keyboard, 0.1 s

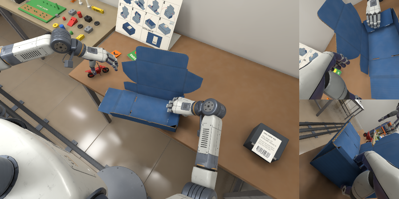R 97 774 374, -8 95 31, -96 -16 25, 38, tips 15 24 123, 20 78 125, 3 76 125, -13 72 121, -28 72 109. L -240 629 532, 6 100 2, -98 6 -19, 87, tips 15 5 124, 21 -98 125, 4 -98 126, -12 -98 122, -27 -97 106. Base. Camera 1588, -4 86 50, 100 5 0

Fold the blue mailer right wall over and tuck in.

R> x15 L> a1 f5 s21 e3
